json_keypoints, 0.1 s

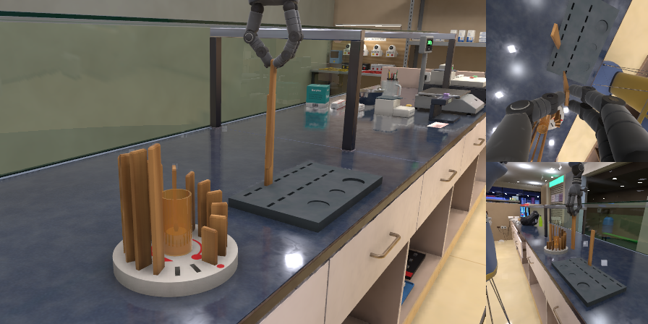R 650 -52 368, -4 -1 -100, -98 -19 4, 2, tips 0 -13 175, 15 12 177, -15 12 177. Base. Camera 222 863 423, 46 -84 -28, -87 -49 2
{"arm": {"points": [654.5, -50.7, 488.1, 660.5, -49.4, 367.7, 638.6, -53.8, 368.7], "thumb": [0.0, -13.0, 174.8], "index": [15.2, 11.8, 176.8], "middle": [-15.2, 11.9, 176.9]}, "base": [0.0, 0.0, 0.000]}

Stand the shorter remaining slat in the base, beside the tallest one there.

{"arm": {"points": [648.2, 1.4, 497.8, 652.0, 3.3, 377.5, 632.5, -1.9, 378.5], "thumb": [0.0, 1.7, 168.3], "index": [15.2, 0.4, 171.9], "middle": [-15.2, 0.4, 171.9]}}
